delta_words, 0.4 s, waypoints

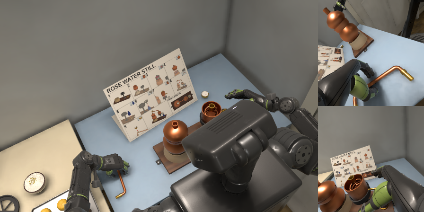R 221 1053 739, -82 56 -15, -23 -7 97, 96, tips 15 -12 123, 21 104 125, 4 106 125, -12 107 121, -28 104 102. L -292 1254 544, 0 100 1, -93 1 -37, 34, tips 15 -22 124, 24 -71 126, 6 -71 125, -10 -40 66, -21 -39 60. Base. Camera 1274, -7 81 59, 100 9 0

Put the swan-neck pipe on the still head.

Rt500501500i500501500m500500500l500499501 L right 1 down 6 away 1 tipaway 0 close 6t500495500i500506500m500505500r500500500l500500499 B500500500
